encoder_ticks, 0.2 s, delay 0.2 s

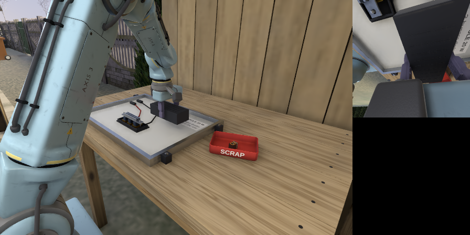R joints 3 23 31 105 -32 65 -74, 494 161 71, 0 0 -100, 100 0 0, 57. Torso joints 392. Camera 66 -336 344, 64 65 -40, 71 -70 0
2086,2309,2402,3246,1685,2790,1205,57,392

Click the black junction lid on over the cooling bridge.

1955,2302,2423,3248,1680,2803,1351,48,392
